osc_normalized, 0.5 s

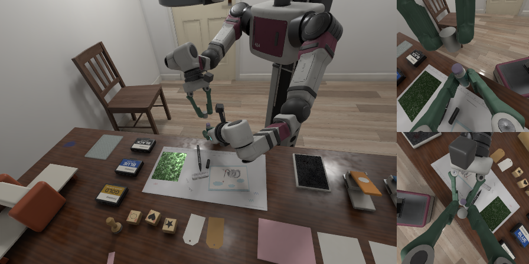R 516 117 934, 5 47 -88, 100 -9 1, 19. L 520 144 855, 0 -82 -58, -100 0 0, 18. Camera 778 627 1347, -30 -69 -66, -86 50 -13

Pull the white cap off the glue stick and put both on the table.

[-0.037, 0.036, -0.020, 0.003, 0.021, 0.049, 0.99, 0.036, 0.084, -0.001, 0.009, 0.013, 0.090, 1.00]
